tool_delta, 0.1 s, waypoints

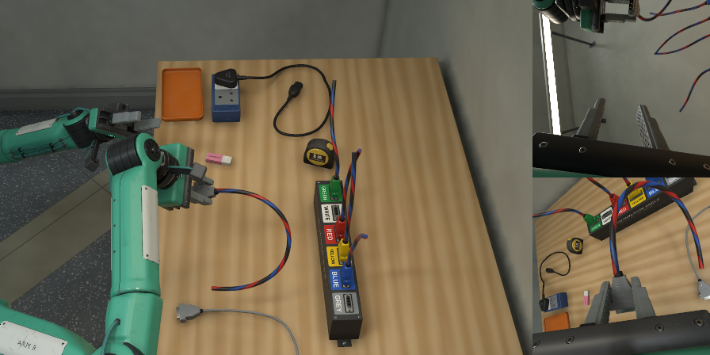R -87 1165 991, 54 78 32, -5 41 -91, 27. L -224 1194 1208, 75 -54 -39, 66 67 34, 44. Camera 1429, 2 75 66, 100 -2 0

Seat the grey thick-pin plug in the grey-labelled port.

R467426506509511514473 L509496511481506503500
